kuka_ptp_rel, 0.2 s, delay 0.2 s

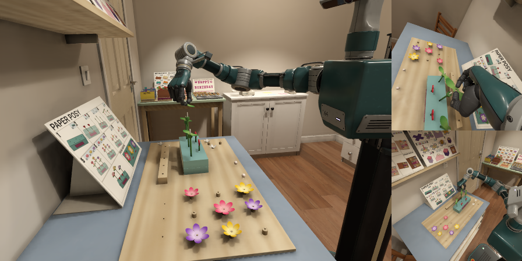R joints 85 39 -62 78 106 -86 -28, 583 -103 233, -13 5 -99, 33 94 0, 3, tips 18 33 106, 19 59 108, 7 44 68, -10 41 61, -22 40 56. Torso joints 616. Base. Camera 490 691 404, 7 -94 -32, -100 -7 -3

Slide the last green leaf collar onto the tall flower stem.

PTP_REL {A1 -1.12, A2 -0.21, A3 0.08, A4 -1.16, A5 0.77, A6 0.28, A7 1.04}
GRIP(0.4)
